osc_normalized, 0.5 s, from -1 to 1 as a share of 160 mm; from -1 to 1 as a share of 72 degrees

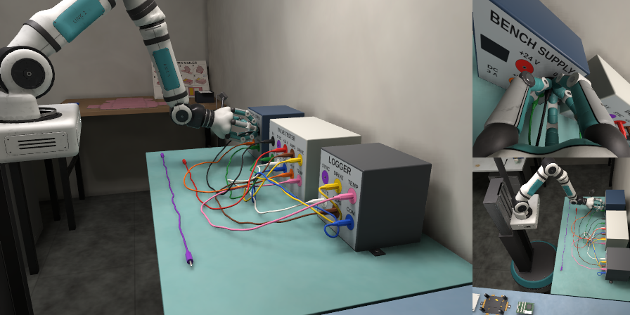R 703 136 115, 95 -9 -29, -18 -93 -31, 8, tips 0 -10 142, 10 -2 142, 5 9 143, -7 15 145, -12 -10 145. Base. Camera 217 -1003 393, 33 90 -29, 94 -35 -1

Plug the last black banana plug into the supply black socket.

[-0.218, 0.022, 0.138, -0.019, 0.019, 0.009, 0.62, 0.000, -0.086, 0.035, 0.079, -0.036, 0.036, 0.055, 0.066, 0.030, -0.059, 0.045, 0.024, -0.072, 0.008, 0.025, 0.000, 0.000, 0.000]
